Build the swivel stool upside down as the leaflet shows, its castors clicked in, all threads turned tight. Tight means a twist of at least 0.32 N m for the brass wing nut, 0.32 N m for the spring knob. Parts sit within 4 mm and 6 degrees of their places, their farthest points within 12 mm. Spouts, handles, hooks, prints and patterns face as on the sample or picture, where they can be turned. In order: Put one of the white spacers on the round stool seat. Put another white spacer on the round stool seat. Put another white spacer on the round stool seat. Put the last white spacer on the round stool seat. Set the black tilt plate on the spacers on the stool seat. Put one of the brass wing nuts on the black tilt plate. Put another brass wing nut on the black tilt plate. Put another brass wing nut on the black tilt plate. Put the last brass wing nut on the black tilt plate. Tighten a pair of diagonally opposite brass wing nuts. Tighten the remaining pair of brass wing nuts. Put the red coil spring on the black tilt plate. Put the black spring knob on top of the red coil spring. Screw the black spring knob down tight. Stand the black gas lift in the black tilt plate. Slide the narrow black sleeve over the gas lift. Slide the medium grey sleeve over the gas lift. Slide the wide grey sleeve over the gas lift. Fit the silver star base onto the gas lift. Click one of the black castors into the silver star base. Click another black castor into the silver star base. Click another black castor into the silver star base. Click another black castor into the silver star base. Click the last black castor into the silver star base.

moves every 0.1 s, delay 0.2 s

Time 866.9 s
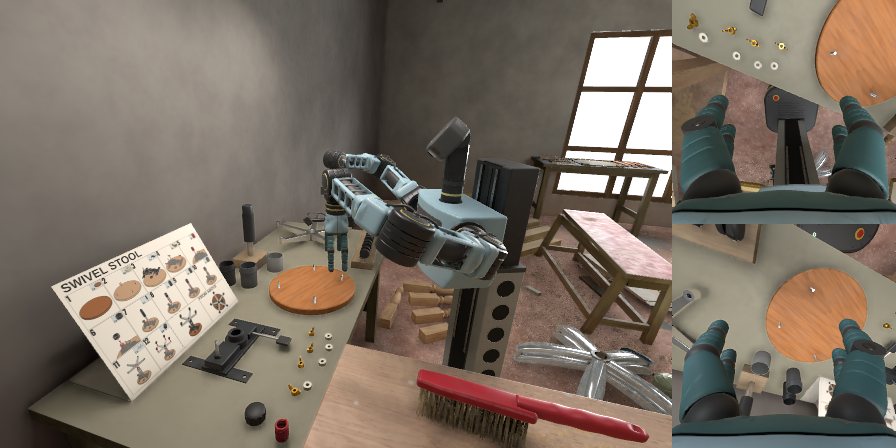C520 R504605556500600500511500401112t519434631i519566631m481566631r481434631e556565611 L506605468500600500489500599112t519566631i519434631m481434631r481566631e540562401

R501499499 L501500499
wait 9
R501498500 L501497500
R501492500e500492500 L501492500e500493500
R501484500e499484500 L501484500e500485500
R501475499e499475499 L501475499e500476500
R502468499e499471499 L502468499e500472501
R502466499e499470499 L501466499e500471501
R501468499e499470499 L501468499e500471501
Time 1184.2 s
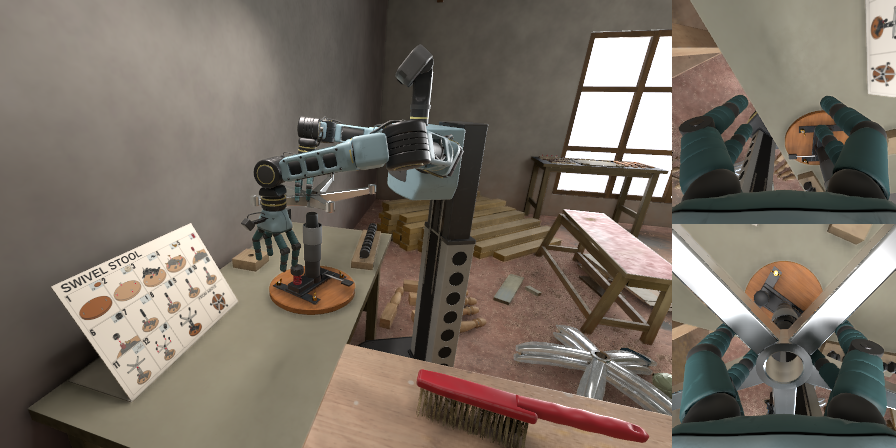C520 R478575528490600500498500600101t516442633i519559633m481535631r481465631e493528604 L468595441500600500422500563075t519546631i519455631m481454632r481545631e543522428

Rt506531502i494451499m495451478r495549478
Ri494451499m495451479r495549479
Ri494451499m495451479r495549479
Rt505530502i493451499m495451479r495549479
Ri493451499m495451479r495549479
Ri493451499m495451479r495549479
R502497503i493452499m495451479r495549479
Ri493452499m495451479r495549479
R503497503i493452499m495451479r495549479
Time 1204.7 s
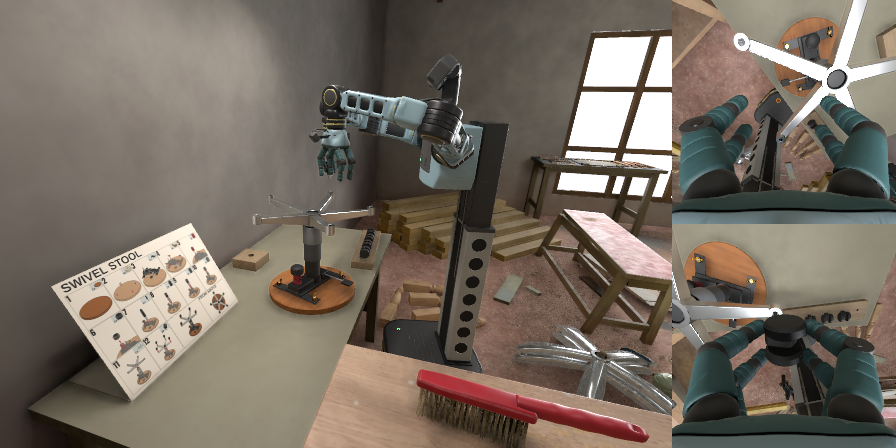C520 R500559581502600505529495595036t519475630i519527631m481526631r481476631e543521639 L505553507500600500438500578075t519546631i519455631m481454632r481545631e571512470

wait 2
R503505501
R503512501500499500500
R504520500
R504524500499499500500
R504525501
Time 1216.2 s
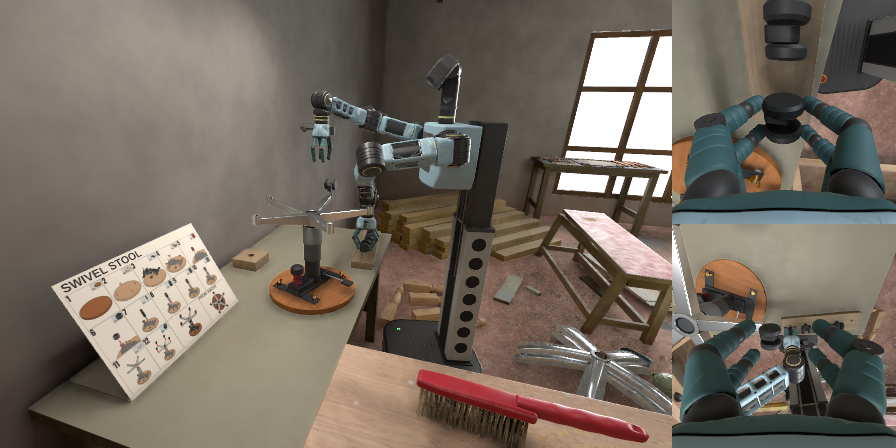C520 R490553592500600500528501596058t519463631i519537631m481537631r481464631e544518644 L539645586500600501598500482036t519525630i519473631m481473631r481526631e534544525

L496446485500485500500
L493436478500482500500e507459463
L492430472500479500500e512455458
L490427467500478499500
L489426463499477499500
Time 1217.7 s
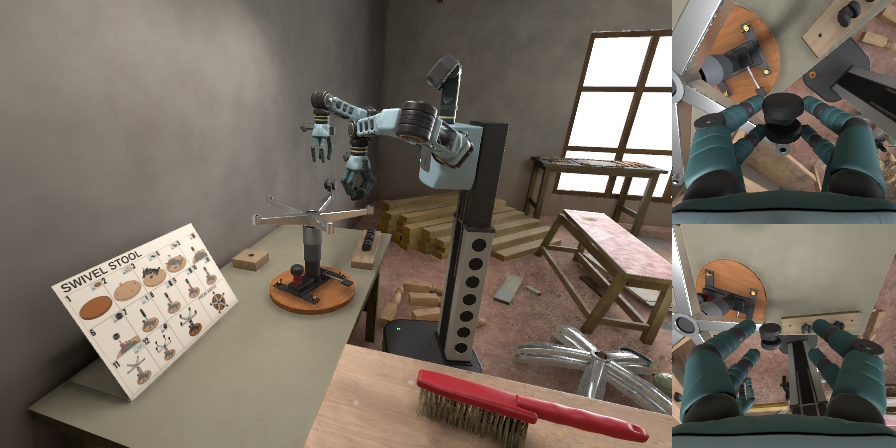C520 R490553592500600500528500596058t519463631i519537631m481537631r481464631e544518644 L524575546500600501583499556036t519525630i519473631m481473631r481526631e560512478

L476463429499477500500e524509482
L476470426499477500500e519507487
L475478424499477500500
L474487422499477499500
L475495424499478499500
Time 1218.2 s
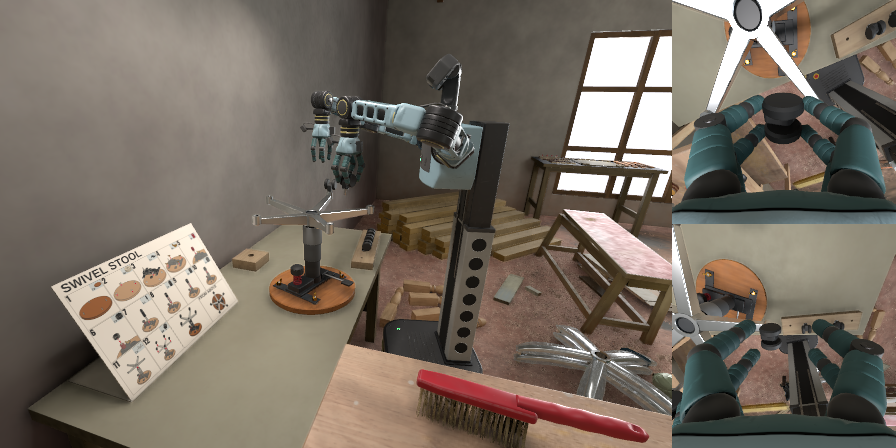C520 R490553592500600500528500596058t519463631i519537631m481537631r481464631e544518644 L514558519500600502561499579036t519525630i519473631m481473631r481525631e572515469

L477502429498479500500
L481505441498483500500
L487506456498487500500
L493506472498492500500
L498506485
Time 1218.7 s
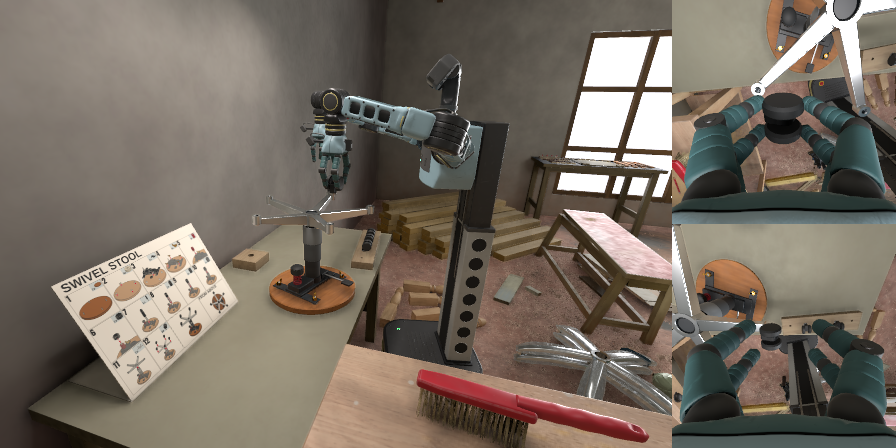C520 R490553592500600500528500596058t519463631i519537631m481537631r481464631e544518644 L504556490501600502536498593036t519525630i519473631m481473631r481525631e575518466

L501506493499498501500
L503506498
hold
L503503500
hold
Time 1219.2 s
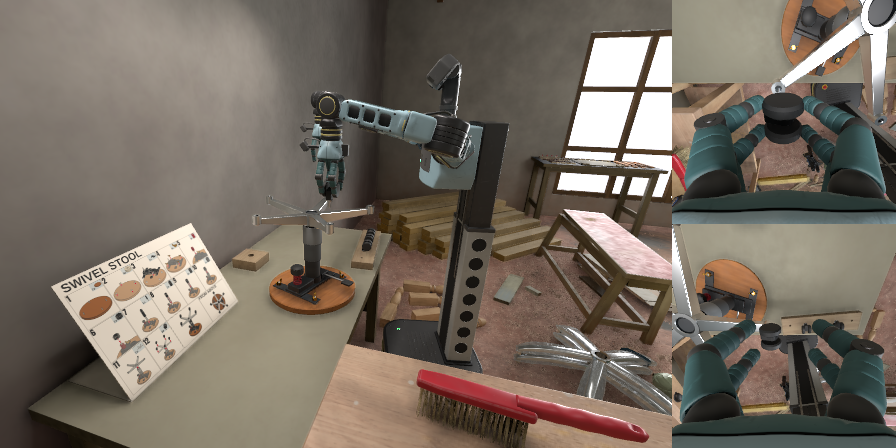C520 R490553592500600500528500596058t519463631i519537631m481537631r481464631e544518644 L502558483500600501529499596036t519525630i519473631m481473631r481525631e575520465

hold
hold
hold
Lt500470487m500547471r500455473
hold
L502498502
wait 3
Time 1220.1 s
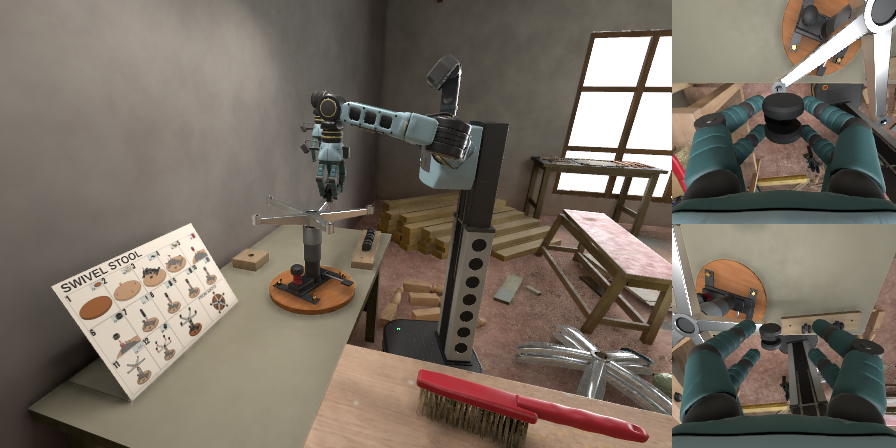C520 R490553592500600500528500596058t519463631i519537631m481537631r481464631e544518644 L502560483500600501529499596036t519525630i519473631m481473631r481526631e576521465

hold
L502505502
L502511503
L502519503
L502523503500500499500
L502524503
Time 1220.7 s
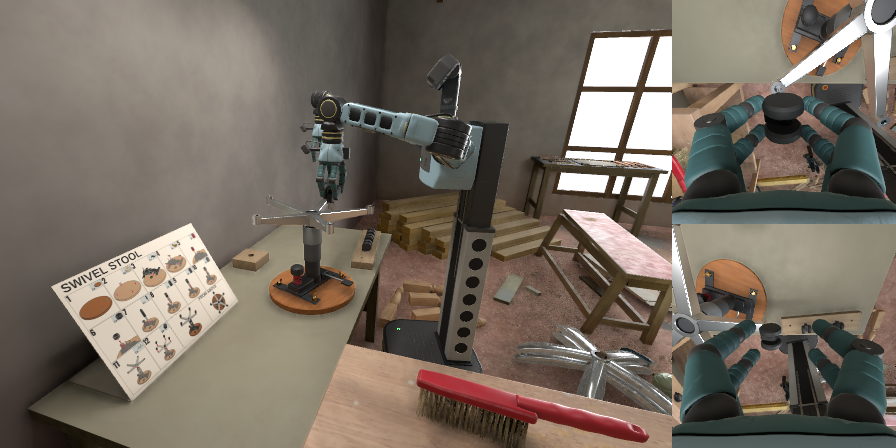C520 R490553592500600500528500596058t519463631i519537631m481537631r481464631e544518644 L502561483500600501529499596036t519525630i519473631m481473631r481526631e576521465

L502523503
L502519503
L502515502e500500500
L501513501
L501512501
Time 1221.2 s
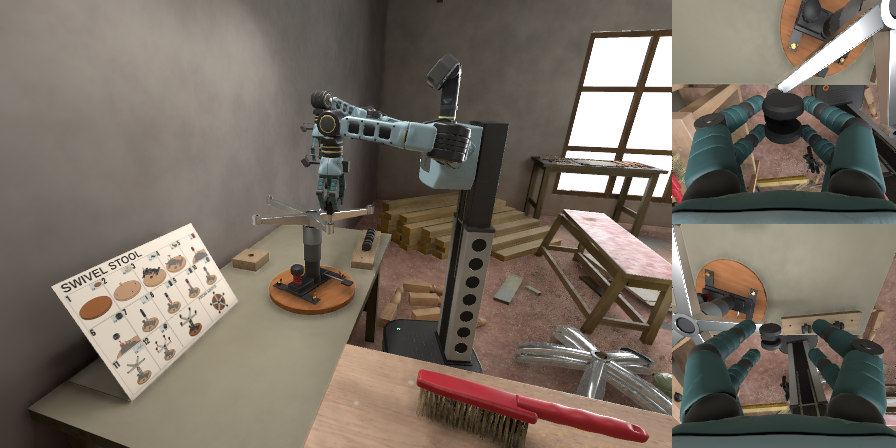C520 R490553592500600500528500596058t519463631i519537631m481537631r481464631e544518644 L503570484501600501529499596036t519525630i519473631m481473631r481526631e576524464

L501509501
L501505501
hold
hold
hold
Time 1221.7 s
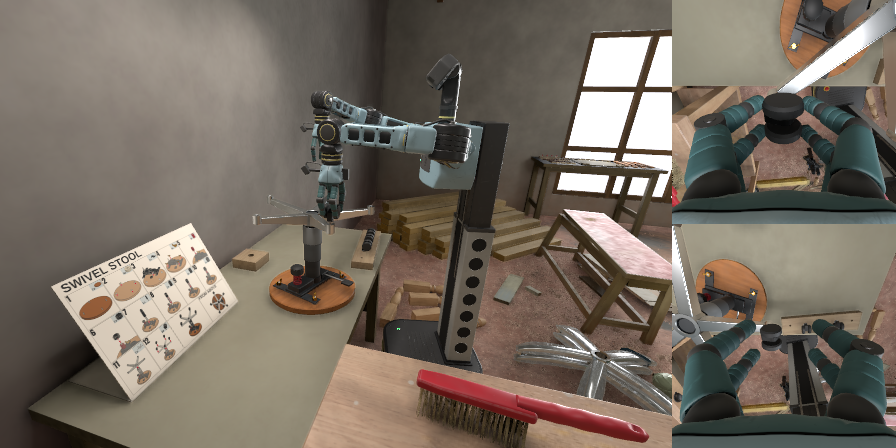C520 R490553592500600500528500596058t519463631i519537631m481537631r481464631e544518644 L503575484501600501529499596036t519525630i519473631m481473631r481526631e576524464

L502503500
L502507499
L502511499
L502513498
L502514498
L502515498
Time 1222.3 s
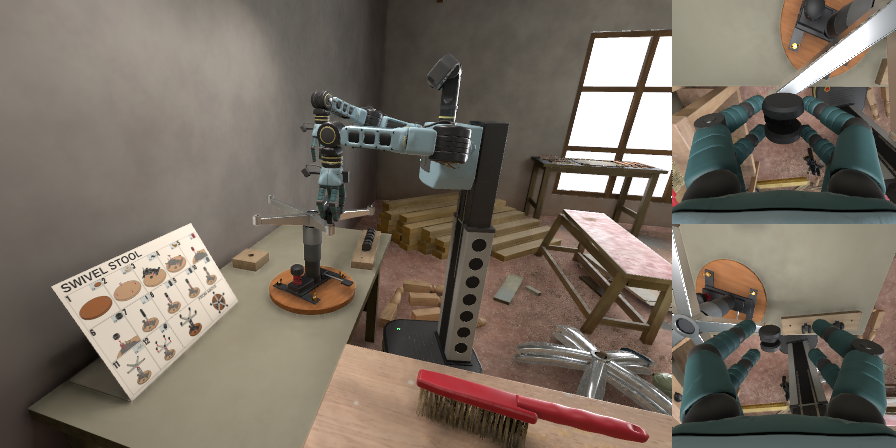C520 R490553592500600500528500596058t519463631i519537631m481537631r481464631e544518644 L503577483501600501529499596036t519525630i519473631m481473631r481526631e577525464

L502516499
L501517500t500470486i500547472m500547473r500455473
L499516501
hold
hold
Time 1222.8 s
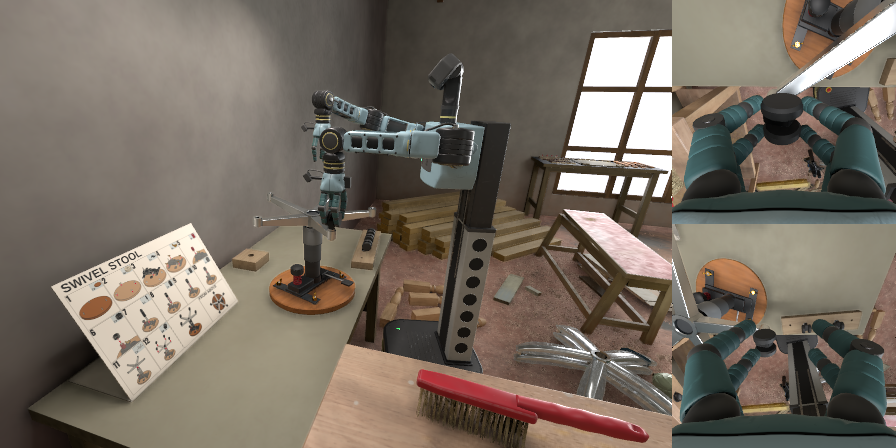C520 R491553592499600500528500596058t519463631i519537631m481537631r481464631e544518644 L504580481500600501529499596036t519524629i519472631m481472631r481524630e578526463

hold
hold
L498509504
L498505505
L498500506
L498495507
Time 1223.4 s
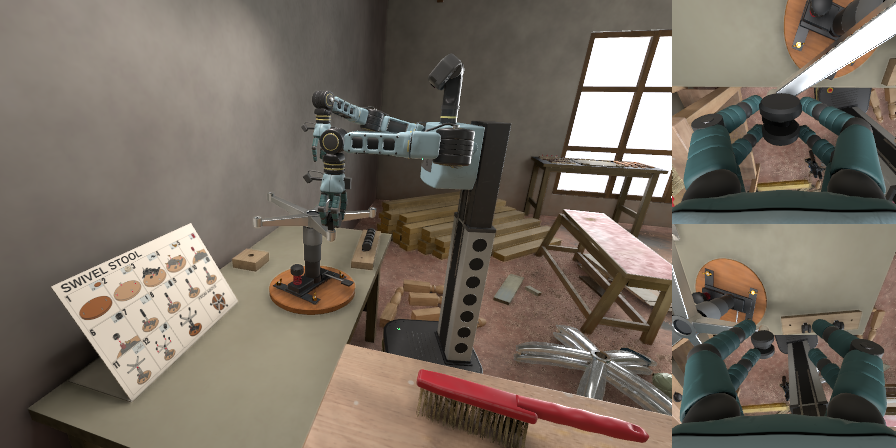C520 R491553592499600500528501596058t519463631i519537631m481537631r481464631e544519644 L504580481500600500529500596036t518523628i519471631m481471631r481523629e577526463

L498490507
L499486507
L501485506
L502485504
hold
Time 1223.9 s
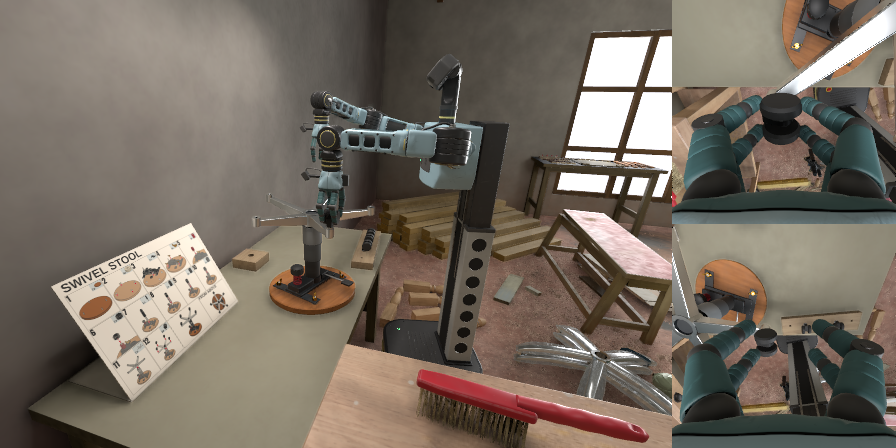C520 R490553592500600500528500596058t519463631i519537631m481537631r481464631e544519644 L502578483501600500529499596036t519523629i519471631m481471631r481523630e577525464

hold
hold
L502496501
hold
hold
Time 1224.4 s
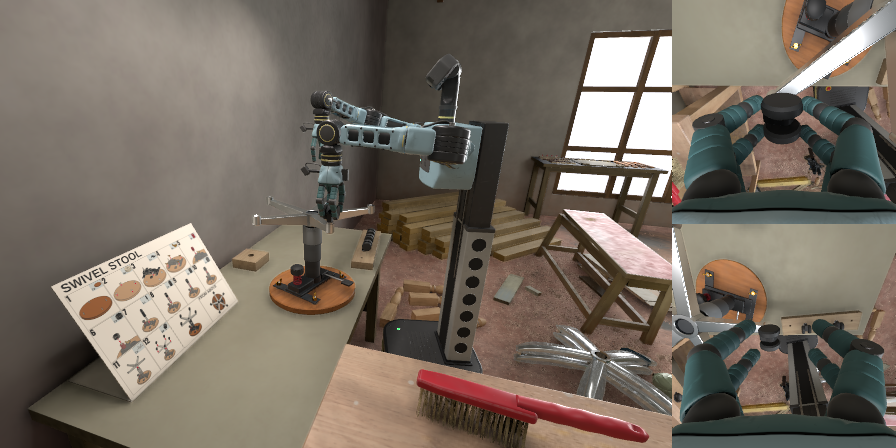C520 R490553592500600500528500596058t519463631i519537631m481537631r481464631e544518644 L502575483501600500529500596036t519524629i519472631m481472631r481524630e576525464

L502499501502500501500i500547473m500547474r500455473
L502502501503500502500t500477491i500538483m500538483r500464482
Lt500492498i500514497m500514497r500487496
Lt500501500i500499500m500499500r500501500
Lt500503500i500497500m500497500r500503500
L501499502t500504500i500495500m500495500r500504500
Lt500509501i500491500m500491500r500510500
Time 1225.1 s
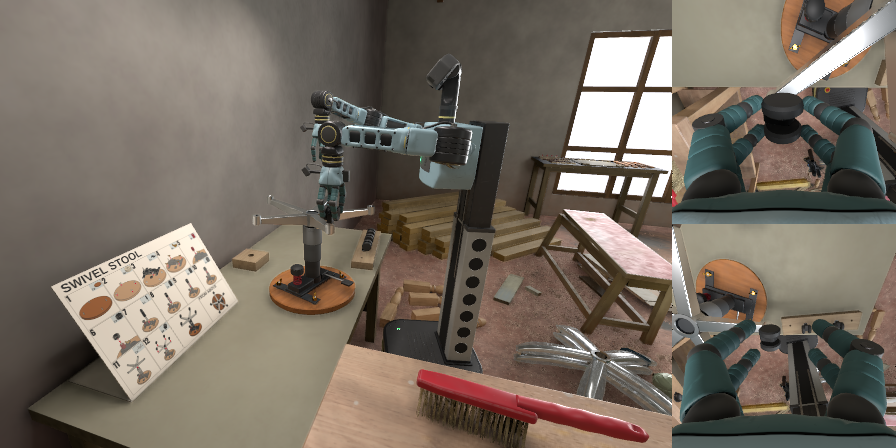C520 R490553592500600500528500596058t519463631i519537631m481537631r481464631e544518644 L503576483500600501529499596039t519526630i519471631m481471631r481526630e577525463

Li500493500m500493500
Li500497500m500496500
Lr500503500
Lt500501500
L501498501
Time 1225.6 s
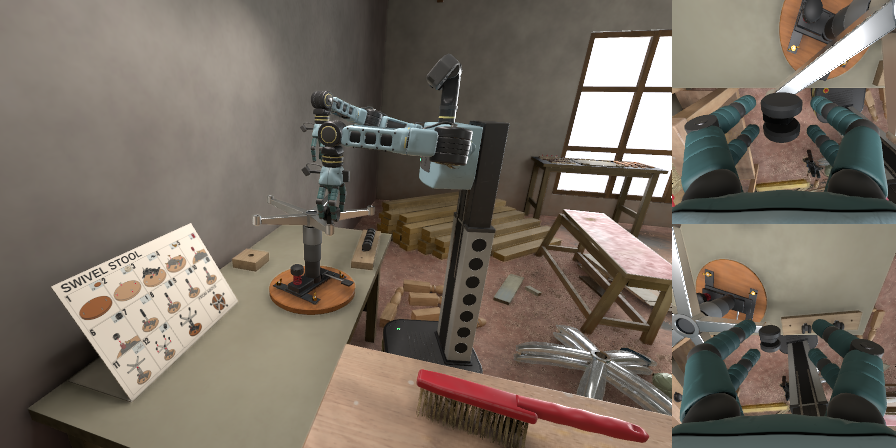C520 R490553592500600500528500596058t519463631i519537631m481537631r481464631e544518644 L503576484500600502529498596057t519536631i519463631m481463631r481536631e577525463

L502493501
L502485501
L502475503500501501500
L503468507500503500500
L508469523499507500500
L514475541499512500500e496488504
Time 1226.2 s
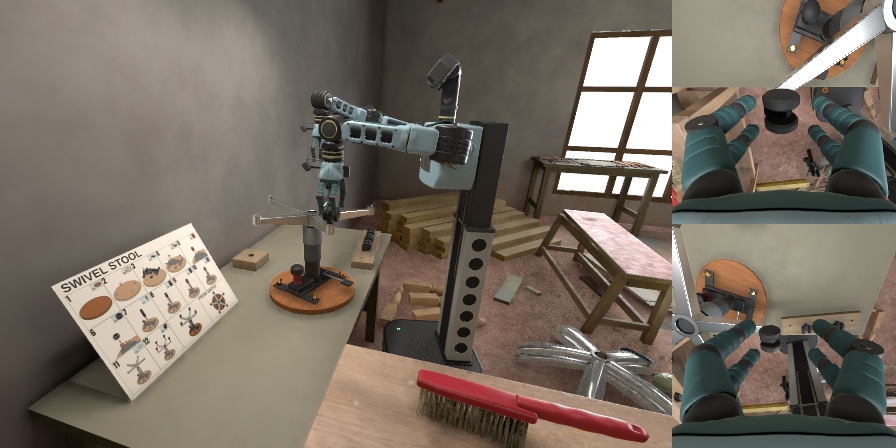C520 R490553592500600500528500596058t519463631i519537631m481537631r481464631e544518644 L503571484499600502530498595057t519536631i519463631m481463631r481537631e577525463

L519486559499517500500e495487505
L523494570500520500500
L525503576500522500500
L526510578500522500500
L526517578500522500500
